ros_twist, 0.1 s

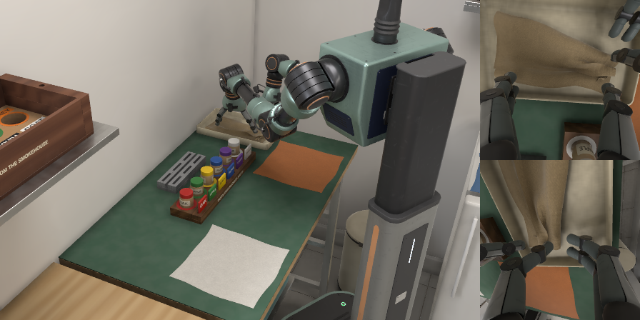R 595 -43 49, -10 26 -96, 32 -90 -28, 20, tips 0 -19 146, 12 18 146, -12 18 147. L 635 65 59, 16 -21 -96, -86 -52 -3, 126, tips 0 76 146, 12 -74 146, -12 -74 147. Base. Camera -906 1147 1106, 69 -49 -54, -57 -82 2

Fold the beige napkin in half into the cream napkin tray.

right_twist: {linear: {x: -0.005, y: 0.010, z: -0.012}, angular: {x: 0.00, y: 0.00, z: 0.00}}
right_gripper: {position: 0.020}
right_thumb: {thumb_x: 0.000, thumb_y: 0.000, thumb_z: 0.000}
right_index: {index_x: 0.000, index_y: 0.000, index_z: 0.000}
right_middle: {middle_x: 0.000, middle_y: 0.000, middle_z: 0.000}
left_twist: {linear: {x: 0.000, y: 0.000, z: 0.000}, angular: {x: 0.00, y: 0.00, z: 0.00}}
left_gripper: {position: 0.126}
left_thumb: {thumb_x: 0.000, thumb_y: 0.000, thumb_z: 0.000}
left_index: {index_x: 0.000, index_y: 0.000, index_z: 0.000}
left_middle: {middle_x: 0.000, middle_y: 0.000, middle_z: 0.000}
cmd_vel: {linear: {x: 0.000, y: 0.000}, angular: {z: 0.00}}
